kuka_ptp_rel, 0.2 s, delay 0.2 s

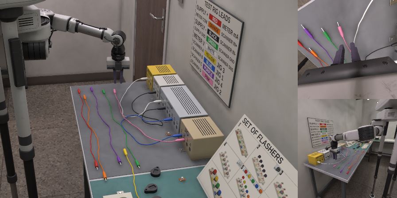R joints -68 91 101 113 -86 -79 -105, 684 94 83, 1 0 -100, 87 -50 1, 19. Torso joints 680. Base. Camera -253 -1430 946, 53 71 -47, 82 -58 5

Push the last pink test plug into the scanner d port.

PTP_REL {A1 -0.40, A2 -0.13, A3 -0.09, A4 -0.43, A5 -0.13, A6 -0.06, A7 0.28}
